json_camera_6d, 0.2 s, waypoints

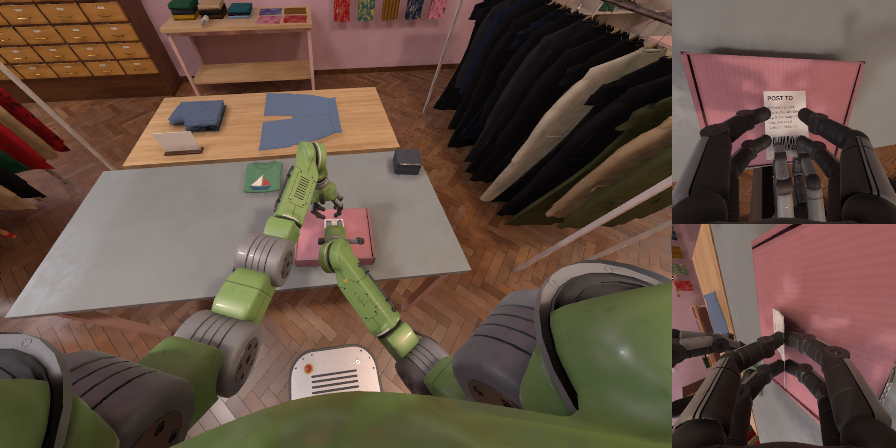R -6 24 818, -3 -24 97, 2 97 24, 0, tips 19 -5 146, 18 6 146, -18 6 145, -18 -5 146. L -25 -46 821, 17 54 82, 98 -13 -12, 30, tips 18 23 147, 18 -23 147, -18 -22 147, -18 23 146. Base. Camera 810, 0 -56 -83
{"right": {"position": [-0.006, 0.024, 0.818], "rotation": [0.999, -0.031, 0.022, 0.025, 0.970, 0.242], "gripper": 0.000, "thumb": [0.019, -0.005, 0.146], "index": [0.018, 0.006, 0.146], "middle": [-0.018, 0.006, 0.145], "ring": [-0.018, -0.005, 0.146]}, "left": {"position": [-0.025, -0.046, 0.821], "rotation": [-0.040, -0.829, 0.558, 0.984, -0.129, -0.120], "gripper": 0.030, "thumb": [0.018, 0.023, 0.147], "index": [0.018, -0.023, 0.147], "middle": [-0.018, -0.022, 0.147], "ring": [-0.018, 0.023, 0.146]}, "base": [0.000, 0.000, 0.000]}

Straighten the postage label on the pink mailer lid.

{"right": {"position": [-0.006, 0.035, 0.823], "rotation": [0.999, -0.031, 0.022, 0.025, 0.972, 0.233], "gripper": 0.000, "thumb": [0.019, 0.008, 0.140], "index": [0.018, -0.011, 0.136], "middle": [-0.018, -0.010, 0.138], "ring": [-0.018, 0.012, 0.136]}, "left": {"position": [-0.010, -0.038, 0.831], "rotation": [-0.038, -0.830, 0.556, 0.983, -0.131, -0.128], "gripper": 0.030, "thumb": [0.018, 0.023, 0.147], "index": [0.018, -0.023, 0.147], "middle": [-0.018, -0.023, 0.147], "ring": [-0.018, 0.023, 0.147]}, "base": [0.000, 0.000, 0.000]}
